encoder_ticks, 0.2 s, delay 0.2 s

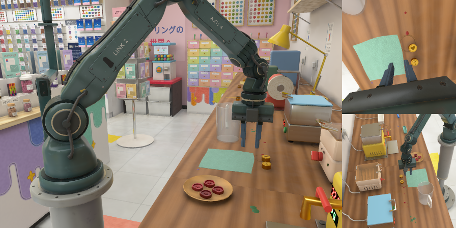R joints 5 37 96 0 47 -51, 492 -47 923, 0 0 -100, 71 -70 0, 28. Camera -50 -588 1209, 44 86 -26, 89 -46 -1
2109,2474,3135,2049,2583,1472,28

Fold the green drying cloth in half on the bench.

2112,2477,3135,2048,2578,1469,28
